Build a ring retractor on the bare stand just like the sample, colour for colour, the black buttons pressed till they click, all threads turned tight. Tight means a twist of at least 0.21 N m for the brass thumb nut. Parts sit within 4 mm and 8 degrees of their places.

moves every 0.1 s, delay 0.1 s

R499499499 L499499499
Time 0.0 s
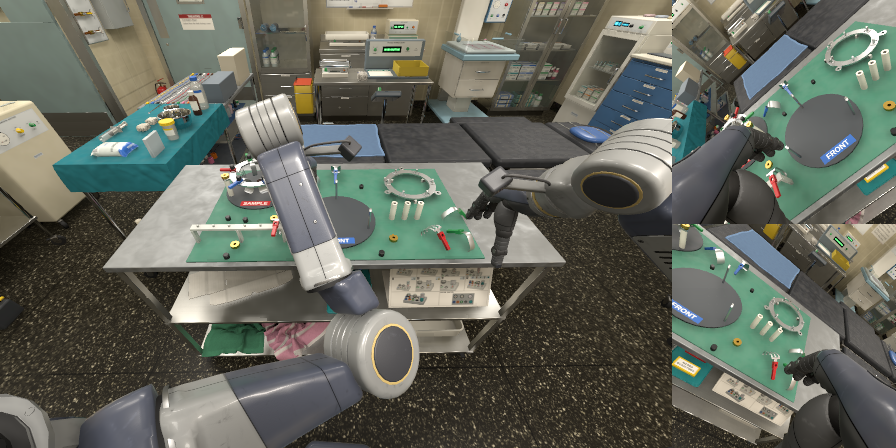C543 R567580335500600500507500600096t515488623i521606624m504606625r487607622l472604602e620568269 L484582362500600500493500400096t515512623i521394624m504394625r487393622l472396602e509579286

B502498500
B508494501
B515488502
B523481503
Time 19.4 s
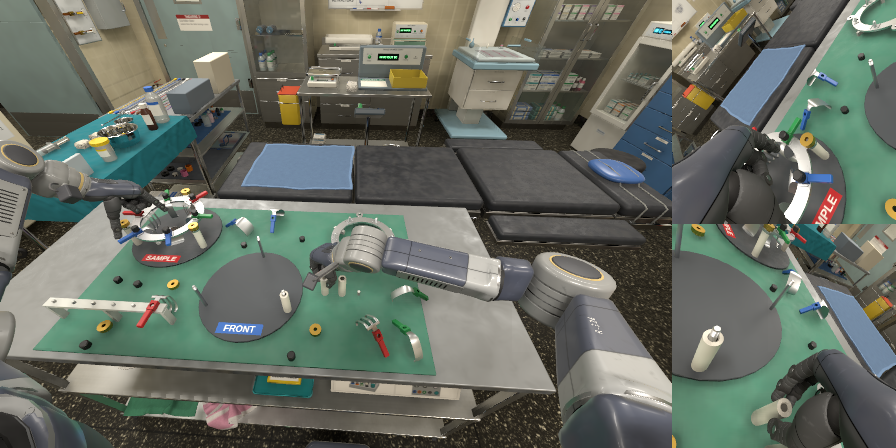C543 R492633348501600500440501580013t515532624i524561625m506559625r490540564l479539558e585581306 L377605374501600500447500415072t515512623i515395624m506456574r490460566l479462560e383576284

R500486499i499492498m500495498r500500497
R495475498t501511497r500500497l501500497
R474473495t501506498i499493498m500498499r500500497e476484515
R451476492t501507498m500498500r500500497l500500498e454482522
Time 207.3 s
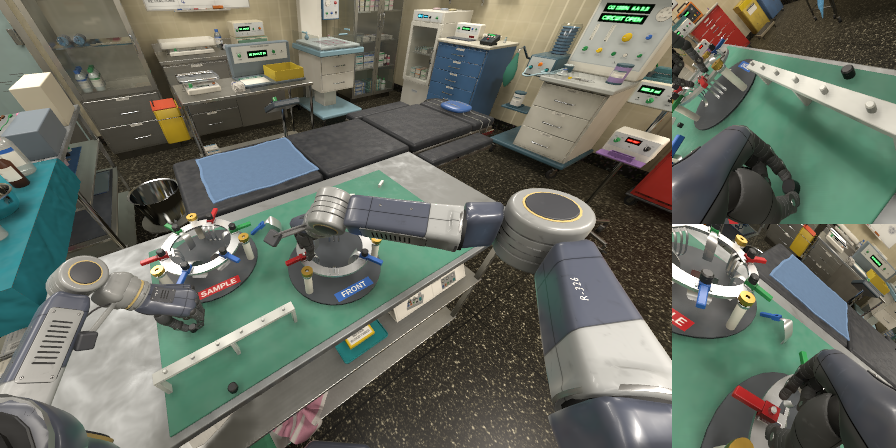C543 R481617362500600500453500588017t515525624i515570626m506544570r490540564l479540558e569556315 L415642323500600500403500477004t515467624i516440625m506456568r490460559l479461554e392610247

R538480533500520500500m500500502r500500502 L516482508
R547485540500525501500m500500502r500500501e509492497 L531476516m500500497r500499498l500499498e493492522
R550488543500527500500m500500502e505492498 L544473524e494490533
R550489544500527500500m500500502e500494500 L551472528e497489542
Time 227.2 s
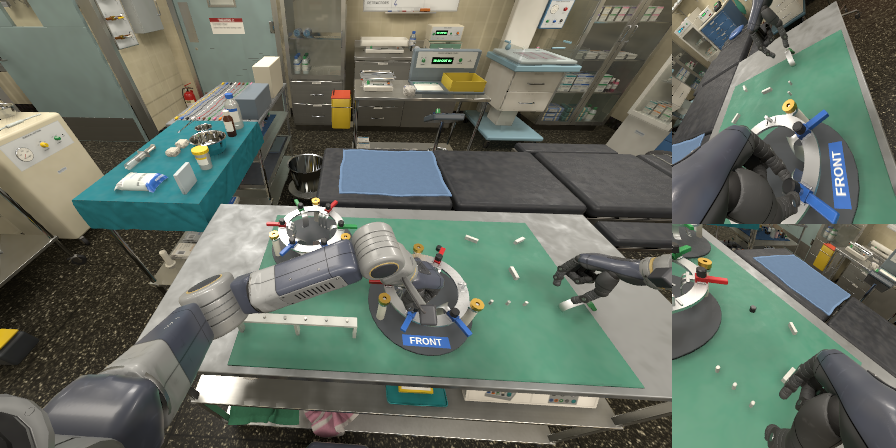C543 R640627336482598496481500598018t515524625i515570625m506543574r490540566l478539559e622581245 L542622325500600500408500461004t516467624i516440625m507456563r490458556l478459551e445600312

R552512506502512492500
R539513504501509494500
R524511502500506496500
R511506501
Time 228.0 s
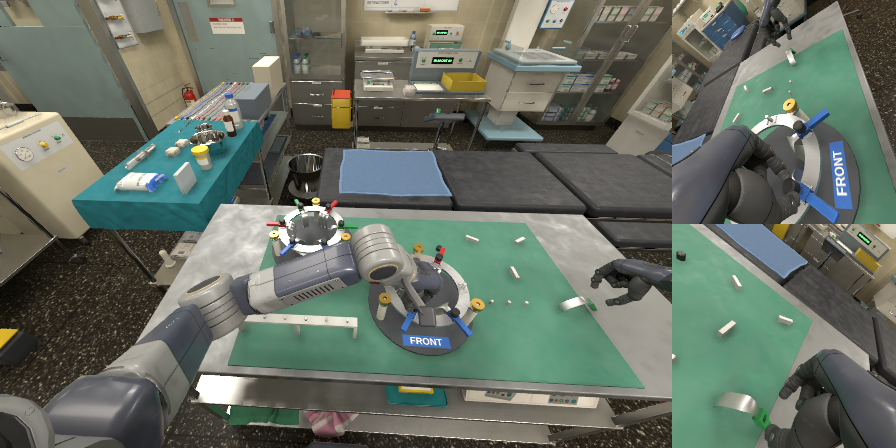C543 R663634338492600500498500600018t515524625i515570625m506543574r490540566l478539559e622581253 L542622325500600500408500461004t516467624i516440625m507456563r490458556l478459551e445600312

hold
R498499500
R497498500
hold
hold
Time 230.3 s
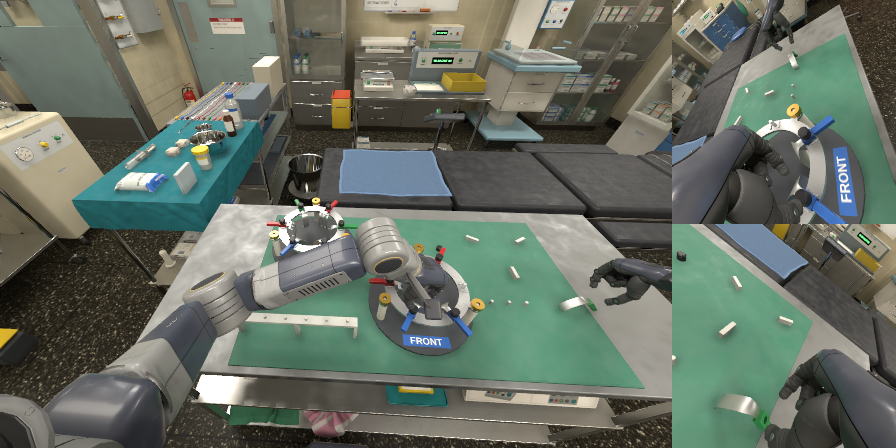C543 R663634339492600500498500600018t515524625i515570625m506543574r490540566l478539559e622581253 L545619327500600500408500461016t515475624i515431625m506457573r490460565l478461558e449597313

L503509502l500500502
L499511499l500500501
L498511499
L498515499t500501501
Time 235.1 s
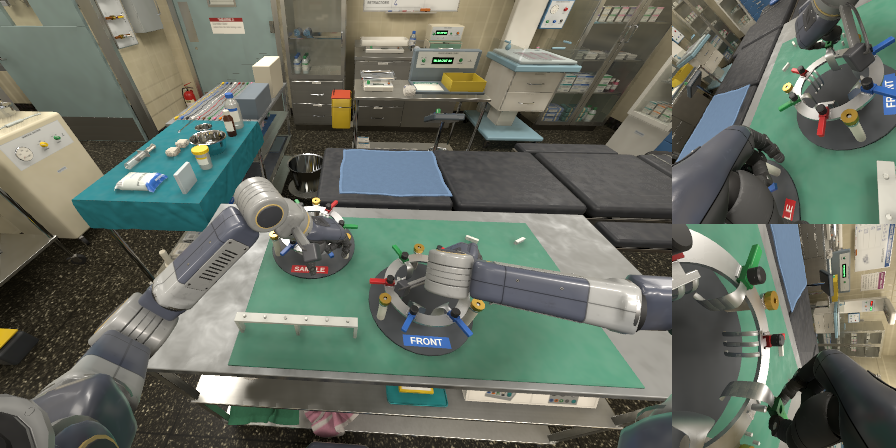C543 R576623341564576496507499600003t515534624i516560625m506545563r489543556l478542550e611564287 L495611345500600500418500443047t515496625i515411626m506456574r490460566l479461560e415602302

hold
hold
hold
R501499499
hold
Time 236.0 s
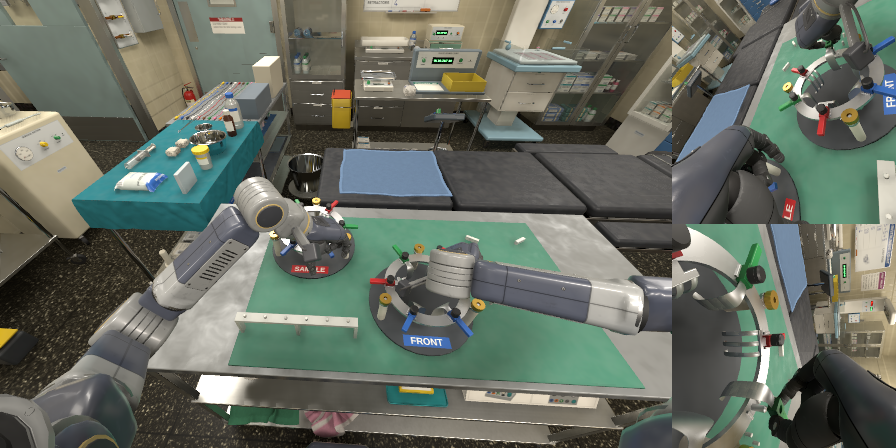C543 R577623341564577496508499600003t515534624i516560625m506545563r489543556l478542550e612564286 L495611345500600500418500443047t515496625i515411626m506456574r490460566l479461560e415602302

R502502497505501501500
R501502498505501500500
R501505498
R500508498t501510497i501490497
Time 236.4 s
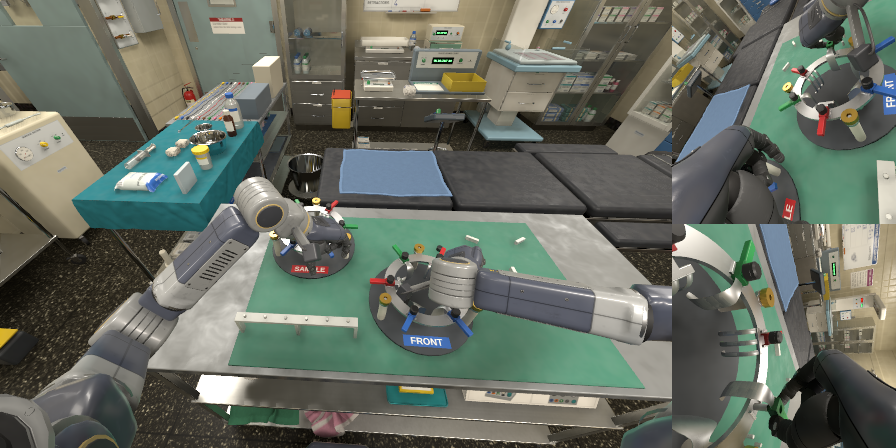C543 R578624341563577500509493599003t515534624i516560625m506545563r489543556l478542550e613566285 L495611345500600500418500443047t515496625i515411626m506456574r490460566l479461560e415602302

R500511499t500503499i500497499
R500512499t500499500i500501500
R500508499t500498500i500502500e499501502
Rt500497500i500503500
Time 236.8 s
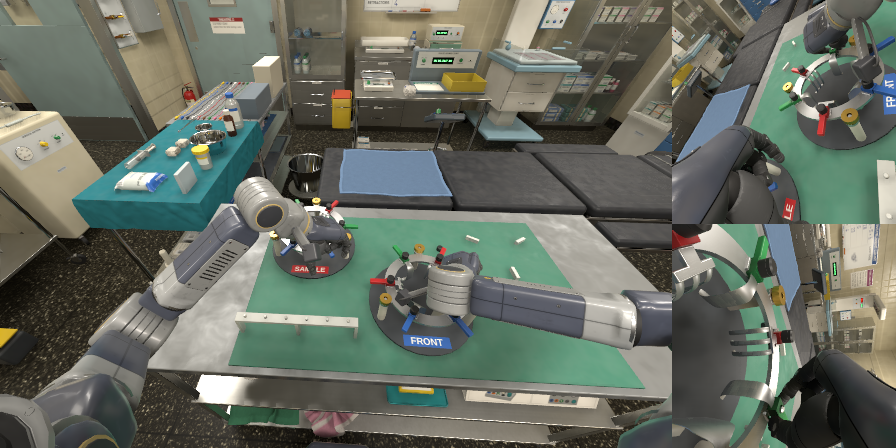C543 R578629341563577500509493599006t515533624i516562625m506545563r489543556l478542550e612568285 L495611345500600500418500443047t515496625i515411626m506456574r490460566l479461560e415602302

Rt500496500i500504500
Rt501492500i500506500m500498503r500500503l500498503
Rt501491500m500498505r500499504
R500498499t501492500m500498507r500498507l501498506
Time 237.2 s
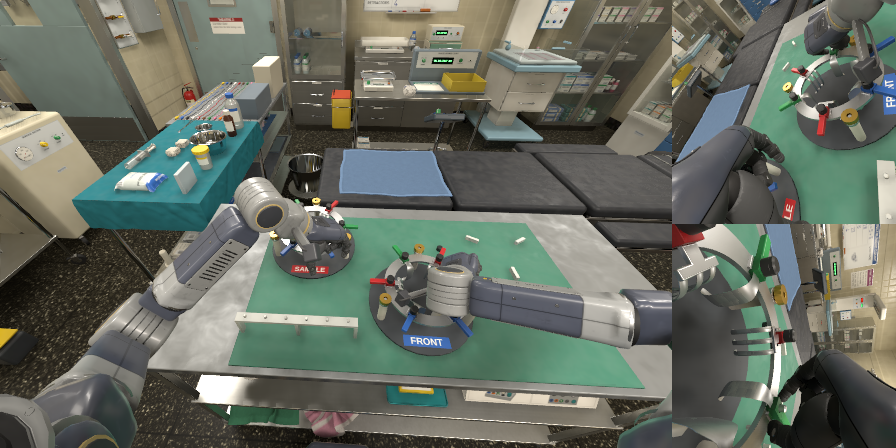C543 R578629341563577500509493599015t514525624i516568625m506543566r490542558l478540553e612568285 L495611345500600500418500443047t515496625i515411626m506456574r490460566l479461560e415602302

R500487500t501495500i499501500m500500506r500499504l501499503
R500475503500499502500t500500501m500501505r500501503
R502471519500497508500t500502500m500501504r500500502l500500502
R505476536500495515500t500503500l500500503e512488484
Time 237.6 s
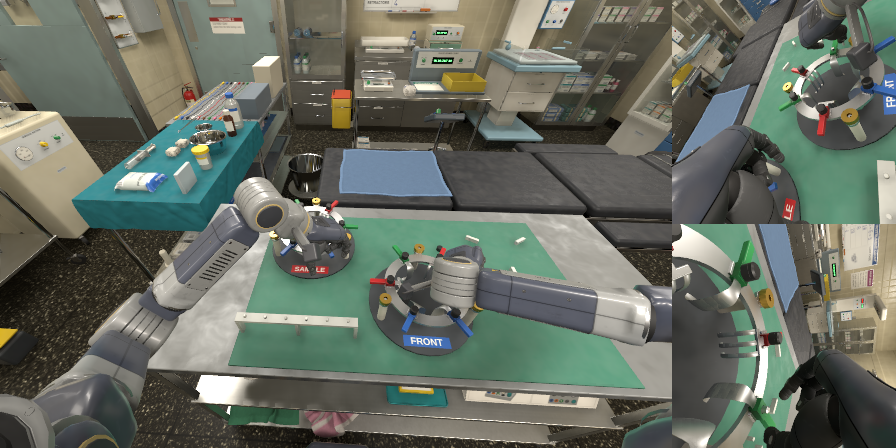C543 R578621345559581501507493600019t515522624i515569625m506543573r490541563l478539556e615564283 L495611345500600500418500443047t515496625i515411626m506456574r490460566l479461560e416602302

R508496549499493520500r500500502l500500502e508502486
R509516555498491522500r500500502l501500502e504515491
R509529557498491523500e497523500
R508533555498492523500r500499501e491524509
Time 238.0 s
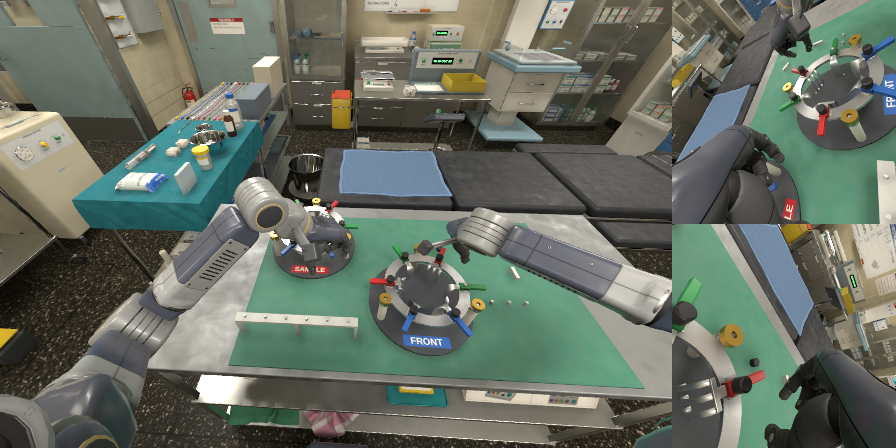C543 R581626368531595503497498600017t515524624i515569625m506543574r490541566l479539559e616568279 L495611345500600500418500443047t515496625i515411626m506456574r490460566l479461560e415602302

R507533552498492521500
R507533547498493519500
R505529535498495514500
R503523522499496509500
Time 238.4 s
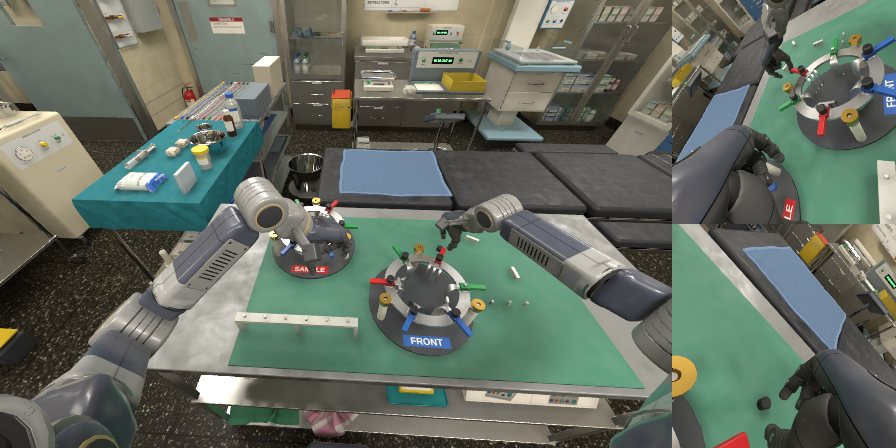C543 R583639387504600500488500599017t515524624i515569625m506543574r490540566l479539560e608578287 L495611345500600500418500443047t515496625i515411626m506456574r490460566l479461560e415602302

R501514511
hold
R498500498500500500500
hold
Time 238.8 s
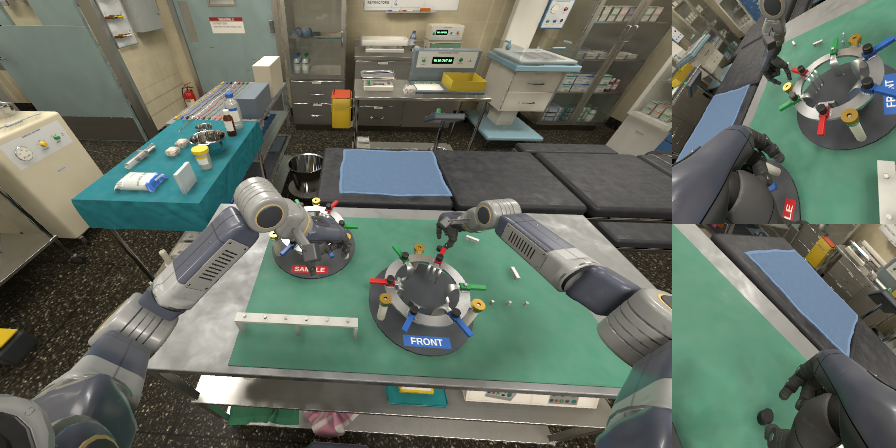C543 R583643391500600500486500599017t515524624i515569625m506543574r490540566l479539560e605581289 L495611345500600500418500443047t515496625i515411626m506456574r490460566l479461560e415602302

R499500499
R500506499
R500513499t500503500i500497500
R499515499t500511500i501489500
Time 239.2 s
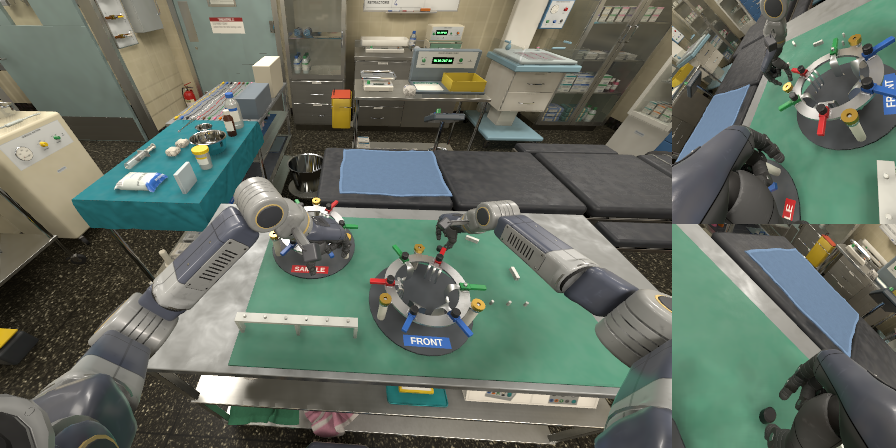C543 R583646391500600500486500599016t515525624i515569625m506543574r490540566l479539560e605582289 L495611345500600500418500443047t515496625i515411626m506456574r490460566l479461560e415602302

R499514499t500503500i501497500
R500508498i500498500e497502502
Rt500503500i500496500
Rt500504500i500496500
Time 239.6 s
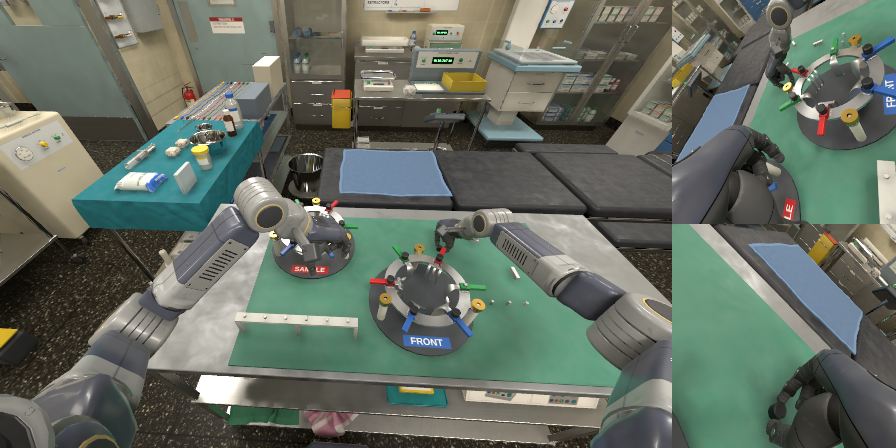C543 R583650391500600500486500599009t515529624i516563626m506543574r490540566l479539560e604584290 L495611345500600500418500443047t515496625i515411626m506456574r490460566l479461560e415602302

R499500499t500504500i500496500
Ri501496499
Rt500507498i501491497m500500498r500500498l500500499
Rt501512496i502486495m500500497r500500497l500500497
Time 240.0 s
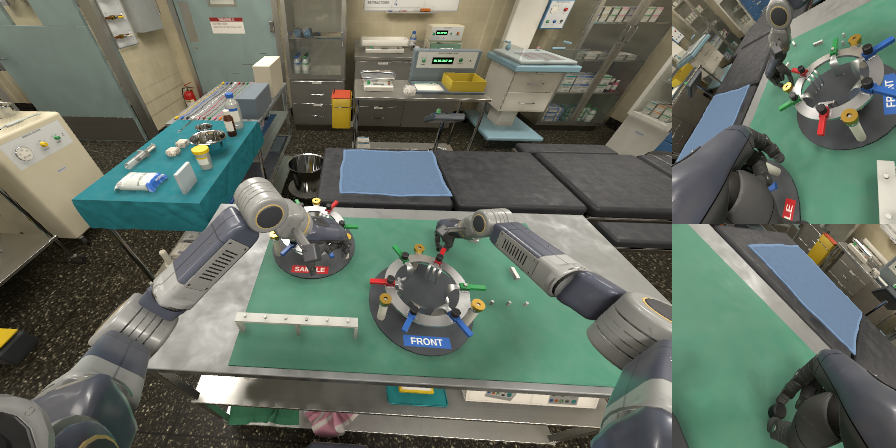C543 R583650391500600500486500599005t515532624i516560626m506543574r490540566l479539559e604584290 L495611345500600500418500443047t515496625i515411626m506456574r490460566l479461560e415602302

R499499498t501514495i502485495m500500497l501500497
R499488498m500500497r500500497
R500474497m500500497r500500497l501501498
R499457491t501514496m500500497l500500498e513480494
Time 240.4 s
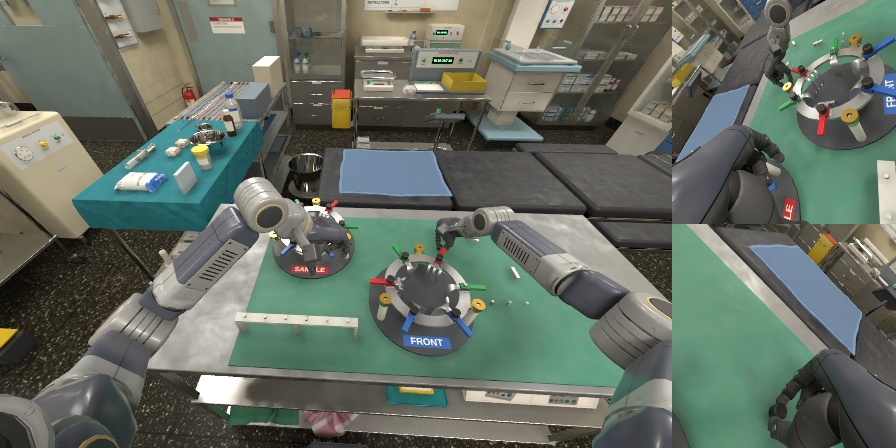C543 R583645390500600500486500599004t515533624i516559625m506544570r490540562l479540556e605582289 L495611345500600500418500443047t515496625i515411626m506456574r490460566l479461560e415602302

R498447482m500500497r500500497l500500498e519474488
R497449467e524475478
R495458453m500500497r500501497l500501498e527480466
R493472442e526487458
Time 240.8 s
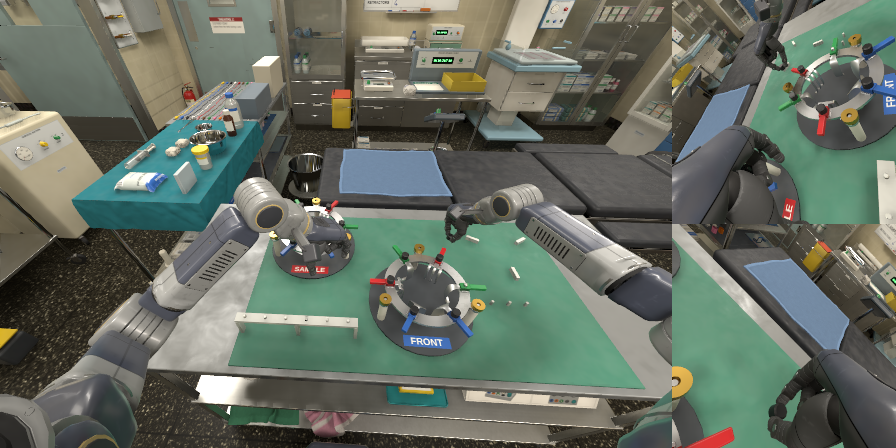C543 R582624377500600501486500599004t515532624i516559625m506544567r490540559l479540554e616571278 L495611345500600500418500443047t515496625i515411626m506456574r490460566l479461560e415602302

R493484436m500500497r500501498l500501498e522495454
R493492435e518497452
R493497438e513501453
R493502451m500501498r500501499l500501499e508504462
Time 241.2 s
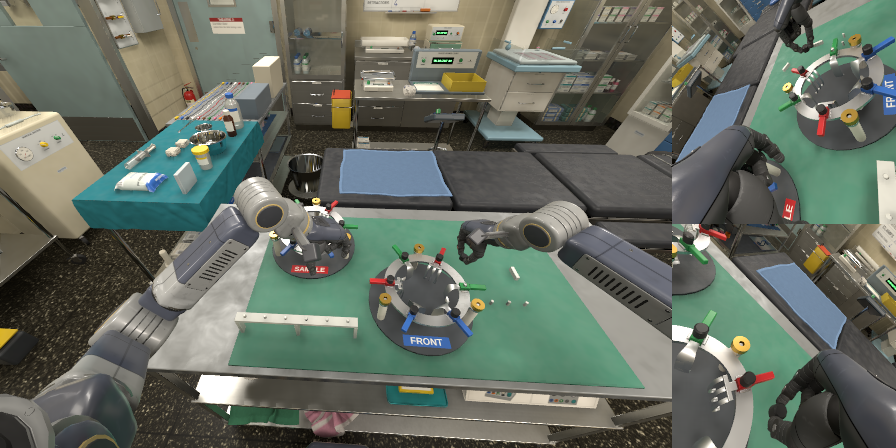C543 R579620350501600501486499599004t515532624i516559625m507544564r490541557l478541552e624570257 L495611345500600500418500443047t515496625i515411626m506456574r490460566l479461560e415602302

R495506467e504505474
R497505483e501501489
Rr500501499
hold
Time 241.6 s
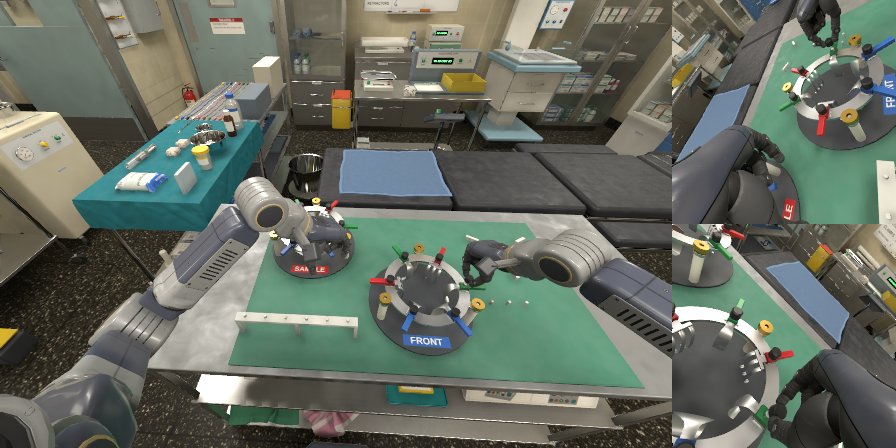C543 R578622342500600500486500599005t515532624i516559625m507545562r490542556l478542551e625570250 L495611346500600500418500443047t515496625i515411626m506456574r490460566l479461560e415602302

hold
R498503498
R497507498t501511497i502490497
R497508498t500504499i500497499
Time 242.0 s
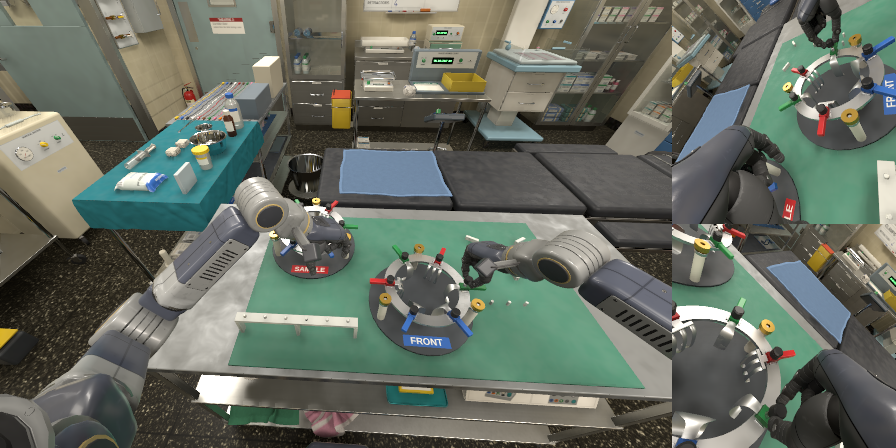C543 R577623341500600500486500599005t515532624i516560625m507545562r490543556l478542551e625572250 L495611346500600500418500443047t515496625i515411626m506456574r490460566l479461560e415602302

R499507499499500500500t500499500i500501500
R499504499t500498500i500502500
Rt500497500i500503500
R499500499t500496500i499504500
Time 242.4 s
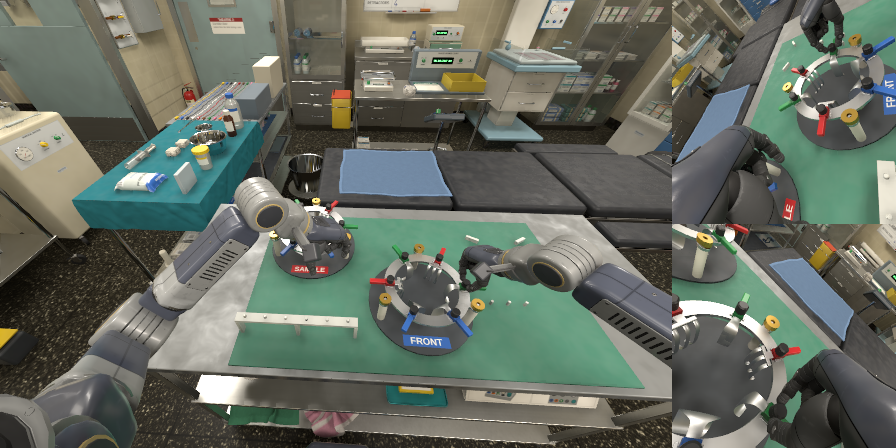C543 R577626341500600499486501599009t515530624i516562626m507545562r490543556l478542551e625573250 L495611345500600500418500443047t515496625i515411626m506456574r490460566l479461560e415602302

Rt500494500i499507500m500499505r500500503l501498502
Rm500499504r500499504l500499503
R499497499m500499507r500498507l501498506
R499488500m500500504r500499504l500499504
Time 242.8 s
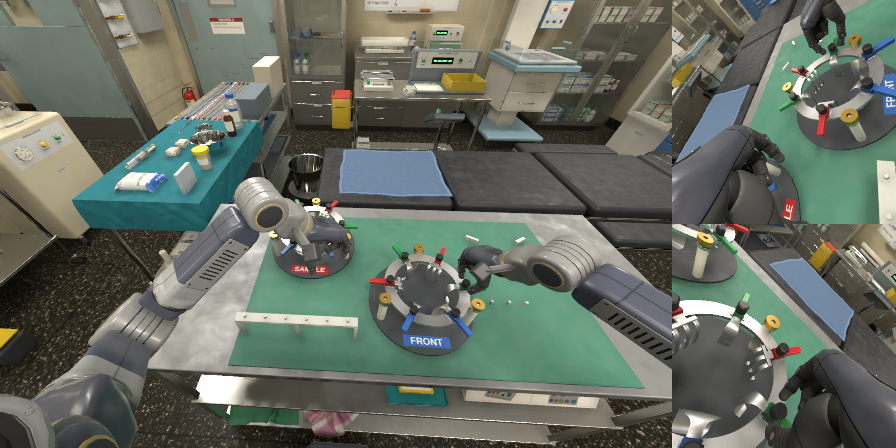C543 R577625341500600499486501599017t515524624i515569626m507544567r490541560l478540555e625573250 L495611346500600500418500443047t515496625i515411626m506456574r490460566l479461560e415602302

R499480503r500500503l500500502
R500484511501500500500m500500502r500500502l500500502
R500493517e499495515
R500502514m500500502r500500502
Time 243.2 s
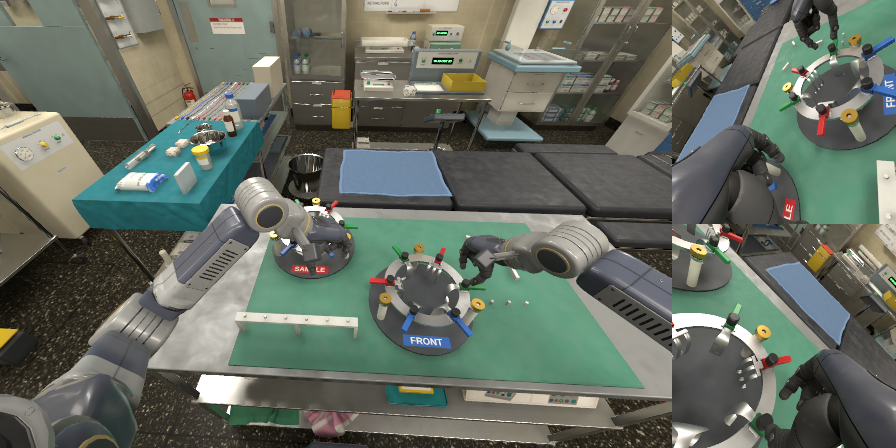C543 R577620346500600500486500599017t515524624i515570626m507543571r490541564l478539558e625570254 L495611346500600500418500443047t515496625i515411626m506456574r490460566l479461560e415602302

R499508507m500500502r500500502l501500501
R499510502m500500502
R499510499m499500502r500499501l500500501
R500513498
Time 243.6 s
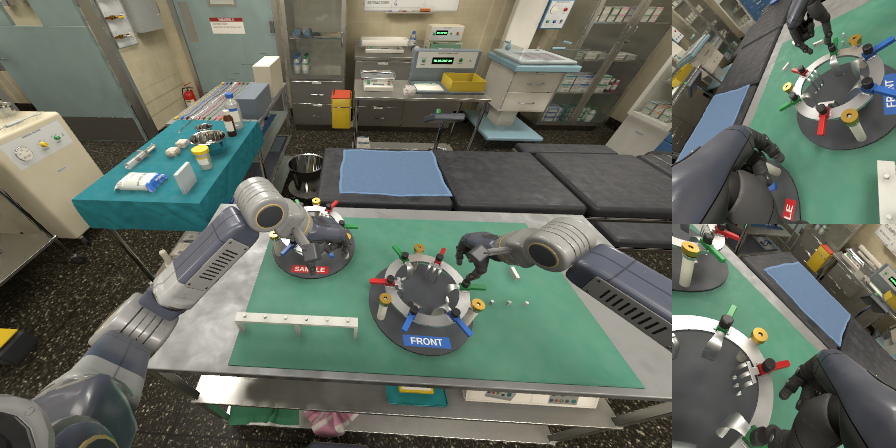C543 R577622349500600500486500599017t514524624i515570626m506543573r490541566l479539559e624571256 L495611346500600500418500443047t515496625i515411626m506456574r490460566l479461560e416602303

R500517499t501500501
R500520499
R501524499
R502525499t503501502
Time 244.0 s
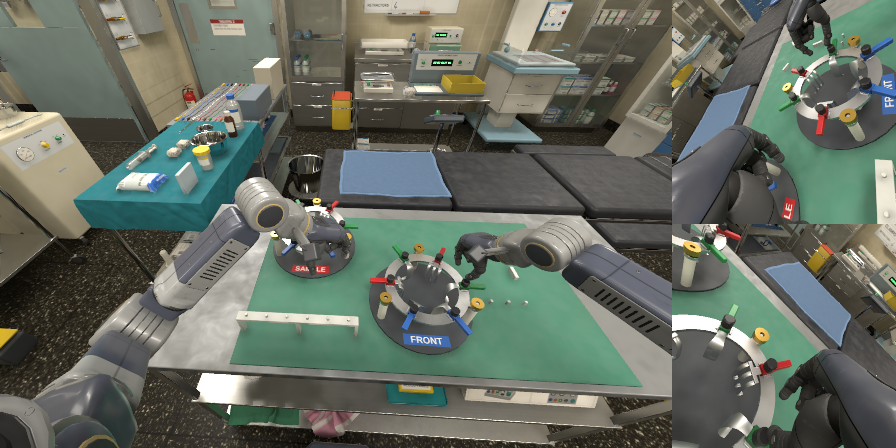C543 R578623350500600500486500599018t512524623i515570626m506543574r490540566l478539559e625572259 L495611346500600500418500443047t515496625i515411626m506456574r490460566l479461560e416602304

Rt504501502
Rt505501502
Rt506500502
R503522499t507500502
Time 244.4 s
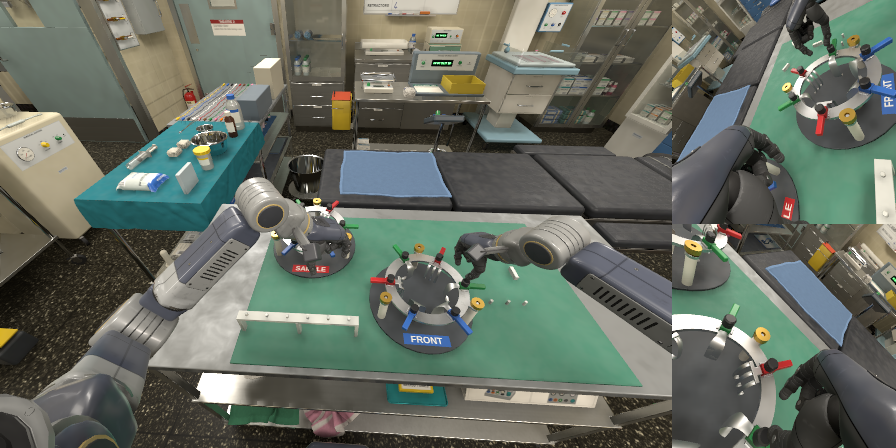C543 R578623350500600499486501599017t512524624i515570626m506543574r490540566l478539559e625571260 L495611346500600500418500443047t515496625i515411626m506456574r490460566l479461560e416602304

R503510499e501504493
R503497499t507496502i500504500e502497493
R504488498t507485501i500512500e502496492
R508481495503501500500t503477499i500518500e503493489
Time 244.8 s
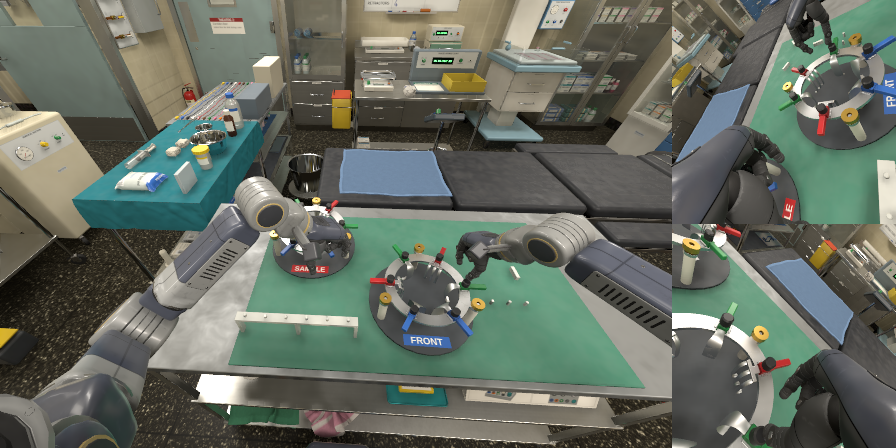C543 R578620348500600498486502599025t519519626i515575626m506543574r490540566l478539559e624569256 L495611346500600500418499443047t515496625i515411626m506456574r490460566l479461560e415601302

R523480489502502500500t497484499e504493480
R538483486501503500500t495493499e504494473
R548486486501504500500e503496469
R551487486501504500500e501497471
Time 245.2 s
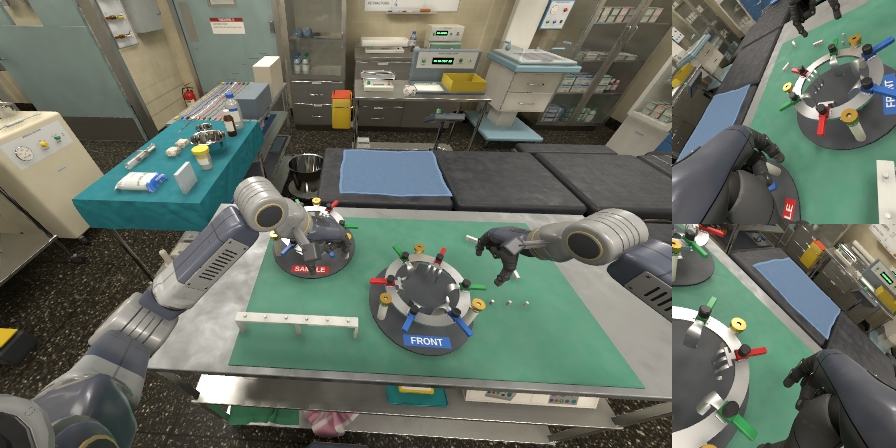C543 R593613344500600500491500600047t516504625i515588626m506543574r490540566l478539559e626566245 L495611346500600500418500443047t515496625i515411626m506456574r490460566l479461560e415602303

R549489487500504500500e500499475
R544492487500503500500e499500481
R532497490500502500500e499502487
R520501493500502500500e499503494
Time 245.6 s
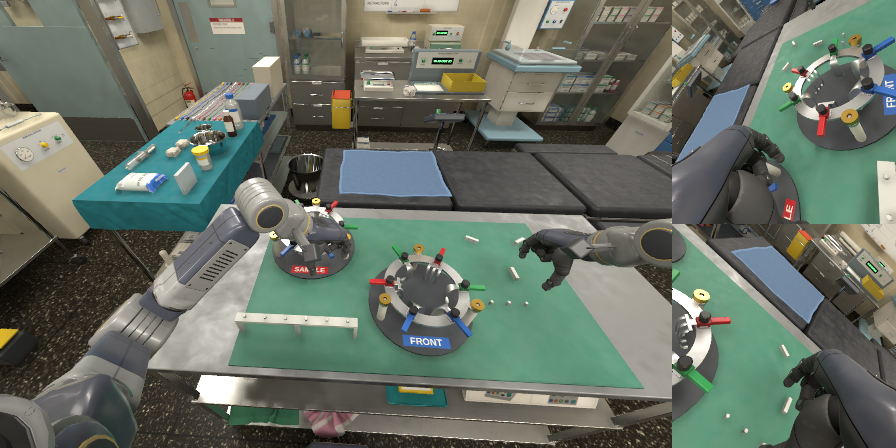C543 R612610339500600500495500600047t515504625i515588626m506543574r490540566l478539559e625567235 L495611346500600500418500443047t515496625i515411626m506456574r490460566l479461560e415602302

R509502496e500500497
hold
hold
hold
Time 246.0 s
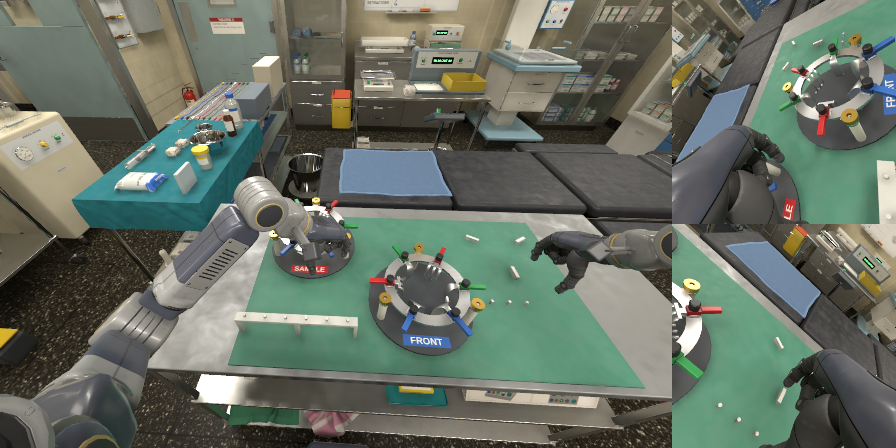C543 R615610338500600500496500600047t515504625i515588626m506543574r490540566l478539559e625566234 L495611346500600500418500443047t515496625i515411626m506456574r490460566l479461560e415601303

R499499499
hold
hold
hold
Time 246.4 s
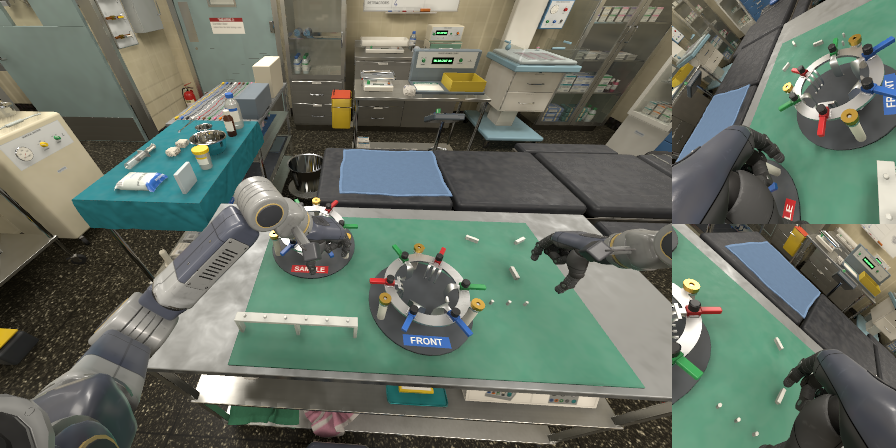C543 R615610338500600500496500600047t515504625i515588626m506543574r490540566l478539559e625566234 L495611346500600500418500443047t515496625i515411626m506456574r490460566l479461560e415601303

hold
hold
hold
hold
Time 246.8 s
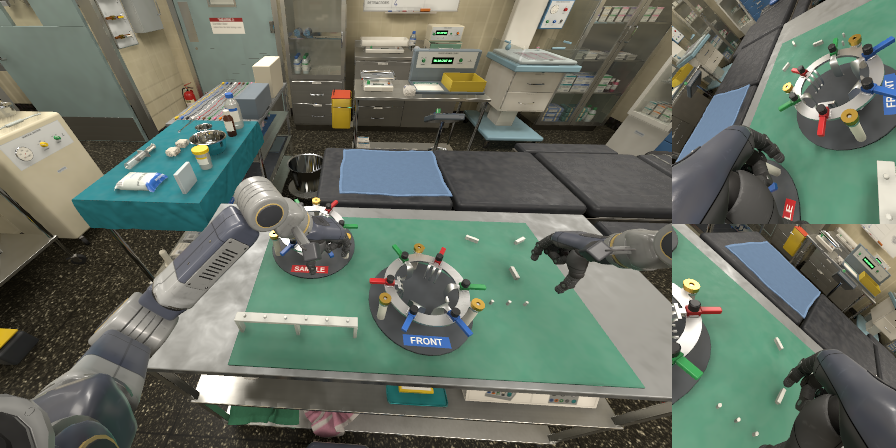C543 R615610338500600500496500600047t515504625i515588626m506543574r490540566l478539559e625566234 L495611346500600500418500443047t515496625i515411626m506456574r490460566l479461560e415601303

done
